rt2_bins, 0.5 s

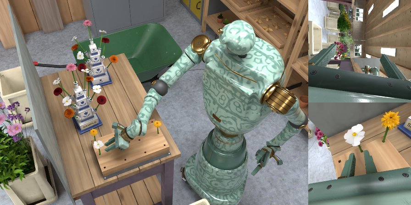R 690 -227 980, 68 -41 -61, -50 -87 2, 22. L 80 264 783, 97 15 17, -15 -13 98, 110. Base. Camera 1033 645 2330, -39 -53 -75, -78 62 -3

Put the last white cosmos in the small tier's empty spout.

0 153 112 105 124 125 127 203 128 128 128 128 128 128 0 128 128 128
